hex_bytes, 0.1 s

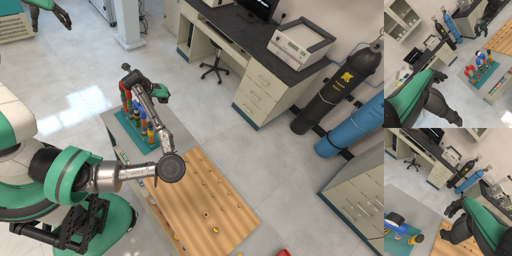R -45 733 628, 3 100 1, 81 -3 58, 36, tips 14 21 124, 23 72 126, 7 72 126, -10 40 65, -22 39 59. L -474 546 795, 0 100 0, -92 0 -38, 96, tips 15 12 123, 21 -106 124, 4 -106 125, -13 -107 122, -28 -104 102. Base. Camera 1111, 12 82 56, 99 -15 0

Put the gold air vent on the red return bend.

6E984787B80180384AA02800800800800800800800800800800800800800800800800800800800800800000800800800800800800800800800800800800800800800800800800
